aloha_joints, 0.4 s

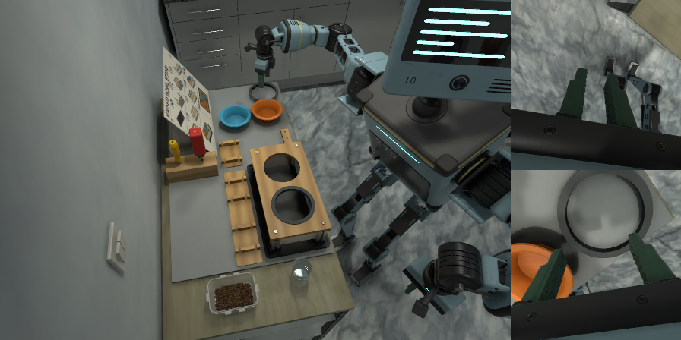R joints 128 121 -94 102 -94 96 -147, 203 -677 929, 0 1 -100, -78 -63 -1, 72. L joints 153 68 -109 119 109 -96 50, 410 335 1052, 0 0 -100, 0 -100 0, 22. Torso joints 404. Base. Camera 834 319 1858, -29 -51 -81, -86 52 -2
[2.673, 1.185, -1.908, 2.075, 1.895, -1.679, 0.873, 0.20, 2.239, 2.109, -1.647, 1.783, -1.638, 1.683, -2.571, 0.65, 0.404, 0.000, 0.000, 0.000]

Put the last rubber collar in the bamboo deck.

[2.676, 1.184, -1.906, 2.075, 1.897, -1.682, 0.874, 0.20, 2.230, 2.112, -1.712, 1.738, -1.656, 1.604, -2.615, 0.65, 0.402, 0.000, 0.000, 0.000]
